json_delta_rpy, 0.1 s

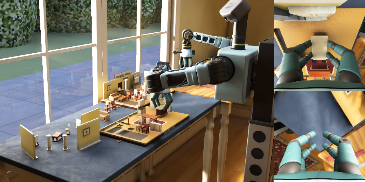R 482 -359 201, 0 0 -100, 73 -69 0, 16, tips 19 -17 131, 19 16 131, -19 16 131, -19 -17 131. L 450 3 58, 0 0 -100, -100 1 0, 34, tips 19 25 130, 19 -25 131, -19 -25 131, -19 26 131. Base. Camera -447 1685 671, 51 -81 -27, -84 -54 1

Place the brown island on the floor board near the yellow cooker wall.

{"left": {"position": {"x": -0.6, "y": 1.8, "z": 0.1}, "grip": 0.17}}
